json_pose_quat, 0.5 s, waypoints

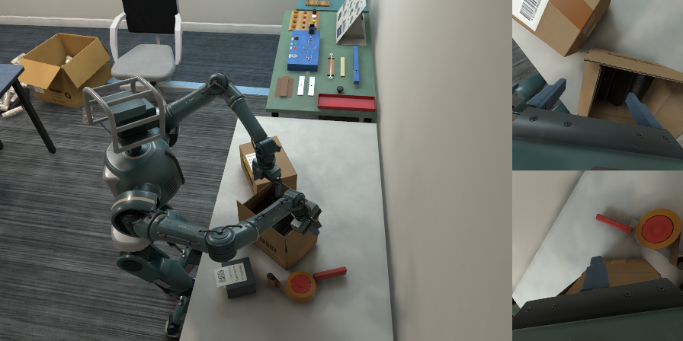R 643 -182 215, 41 -1 -91, -65 -71 -28, 0. L 476 33 240, 0 0 -100, 68 -74 0, 110. Base. Camera 445 -1048 1496, 0 68 -73, 100 -3 -4
{"right": {"position": [0.643, -0.182, 0.215], "rotation": [0.073, -0.904, 0.374, -0.195], "gripper": 0.000}, "left": {"position": [0.476, 0.033, 0.240], "rotation": [0.001, -0.932, -0.363, 0.002], "gripper": 0.110}, "base": [0.000, 0.000, 0.000]}

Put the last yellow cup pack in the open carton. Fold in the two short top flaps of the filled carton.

{"right": {"position": [0.604, -0.141, 0.210], "rotation": [0.116, -0.907, 0.392, -0.103]}, "left": {"position": [0.505, 0.002, 0.227], "rotation": [0.001, -0.932, -0.363, 0.001]}}
